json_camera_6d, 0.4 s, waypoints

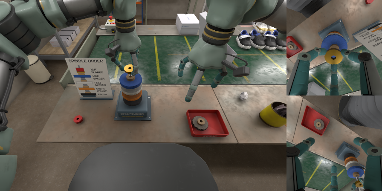R 167 -36 406, 0 64 77, -100 1 -1, 113, tips 0 -65 147, 56 32 147, -56 32 147. L -55 -112 501, 0 64 77, -100 0 -1, 42, tips 0 28 146, 27 -16 146, -24 -14 146. Base. Head 0 50. Camera 1384, 0 -64 -77
{"right": {"position": [0.167, -0.036, 0.406], "rotation": [0.008, 0.768, -0.640, -1.000, 0.006, -0.005], "gripper": 0.113, "thumb": [0.000, -0.065, 0.147], "index": [0.056, 0.032, 0.147], "middle": [-0.056, 0.032, 0.147]}, "left": {"position": [-0.055, -0.112, 0.501], "rotation": [0.006, 0.768, -0.641, -1.000, 0.003, -0.006], "gripper": 0.042, "thumb": [0.000, 0.028, 0.146], "index": [0.027, -0.016, 0.146], "middle": [-0.024, -0.014, 0.146]}, "base": [0.000, 0.000, 0.000], "head": [0.000, 0.873]}

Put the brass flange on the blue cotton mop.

{"right": {"position": [0.167, -0.036, 0.406], "rotation": [0.008, 0.768, -0.640, -1.000, 0.006, -0.004], "gripper": 0.113, "thumb": [0.000, -0.065, 0.147], "index": [0.056, 0.032, 0.147], "middle": [-0.056, 0.032, 0.147]}, "left": {"position": [-0.054, -0.109, 0.504], "rotation": [0.004, 0.769, -0.639, -1.000, 0.003, -0.003], "gripper": 0.027, "thumb": [0.000, 0.012, 0.140], "index": [0.005, -0.003, 0.137], "middle": [-0.006, -0.005, 0.137]}, "base": [0.000, 0.000, 0.000], "head": [0.000, 0.871]}
